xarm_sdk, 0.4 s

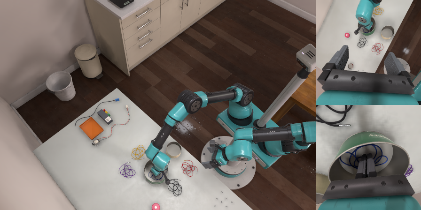R 759 -164 29, 17 0 -98, 98 4 17, 1. L 554 -1 364, 48 -48 -73, -85 -45 -27, 94. Camera 991 149 1525, -31 -41 -86, -80 60 0
right.set_servo_cartesian([759.0, -164.5, 28.8, 170.0, 0.4, 92.3])
right.set_gripper_position(13)
left.set_servo_cartesian([554.4, -1.3, 364.0, -159.7, -38.5, -75.4])
left.set_gripper_position(850)

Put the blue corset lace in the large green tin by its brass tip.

right.set_servo_cartesian([758.8, -163.5, 28.9, 170.0, 0.4, 92.8])
right.set_gripper_position(198)
